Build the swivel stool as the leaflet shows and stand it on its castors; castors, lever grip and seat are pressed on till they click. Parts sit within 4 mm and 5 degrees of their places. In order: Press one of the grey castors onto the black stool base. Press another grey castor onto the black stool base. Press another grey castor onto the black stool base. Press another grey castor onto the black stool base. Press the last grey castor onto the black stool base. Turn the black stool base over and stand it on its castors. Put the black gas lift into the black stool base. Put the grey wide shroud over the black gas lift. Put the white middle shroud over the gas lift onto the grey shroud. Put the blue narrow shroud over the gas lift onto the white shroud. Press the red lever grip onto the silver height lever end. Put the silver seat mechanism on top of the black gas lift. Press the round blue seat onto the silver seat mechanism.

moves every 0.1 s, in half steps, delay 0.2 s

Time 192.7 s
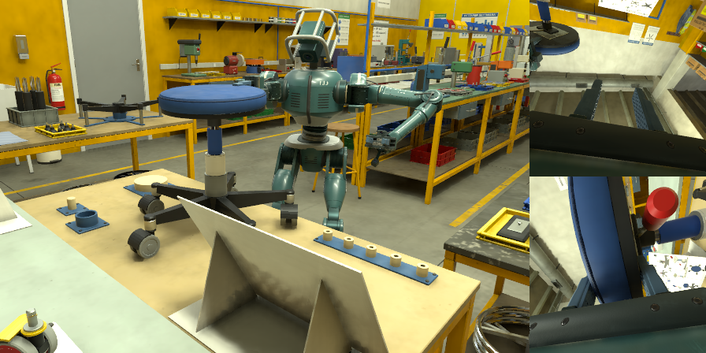C518 R477537575447500415501600500053e479545690 L600583619455475414589500454045e680558700

hold
hold
R501508502504502499500
R501502502498502501500
R500492500493502505500
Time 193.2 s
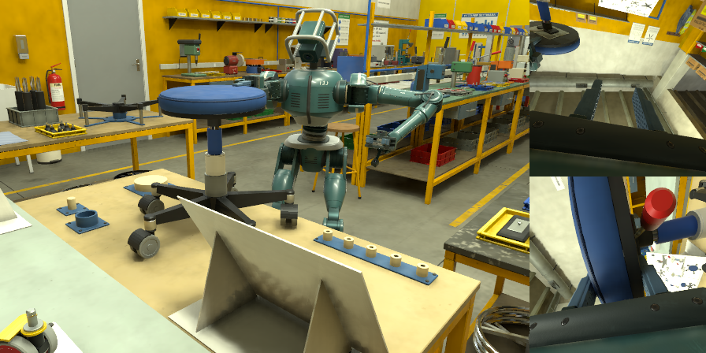C518 R477538575447501415501600500053e479545690 L600583619455475414589500454045e680558700

R501484502488500508500
R501476502485500512500
R501472502481500513500
hold
hold
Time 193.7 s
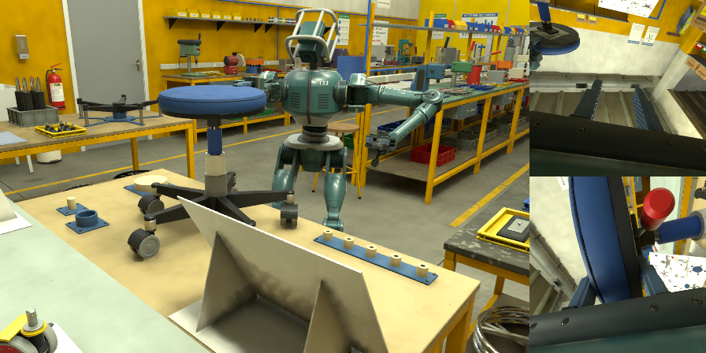C518 R477537574447497416499600497053e479546690 L600583618455475414589500454045e680558700

hold
hold
R499490504491500505500
R499496504495500504500
R499500503495500504500
R501502502500500500519
